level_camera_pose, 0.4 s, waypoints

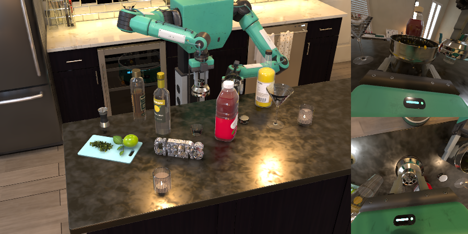R 104 855 1705, -1 100 1, 95 0 31, 38. L 265 933 1755, -14 0 -99, -99 1 14, 80. Base. Camera 1042, -1 52 85, 100 2 0
R526714676499600501595500531038 L566733689486500401401501514080 B500500500

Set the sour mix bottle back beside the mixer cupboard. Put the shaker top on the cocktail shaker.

R548695671499600501599500511001 L566733689486500401401501514070
